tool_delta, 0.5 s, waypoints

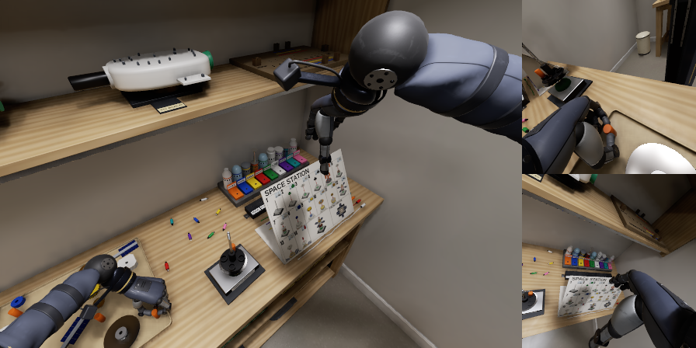R 114 247 362, 0 100 0, -3 0 100, 96, tips 15 -12 123, 21 106 124, 4 106 125, -13 107 122, -28 104 102. L -318 753 220, 2 97 -24, -100 0 -9, 6, tips 18 -30 107, 18 -59 109, 7 -43 74, -10 -40 66, -21 -39 59. Base. Head -2 41. Camera 775, 0 65 76, 100 0 0

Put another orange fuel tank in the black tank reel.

R500500500 L500500500500500500494t500495497i501506496m500500497r500500497l501500497 B500500500
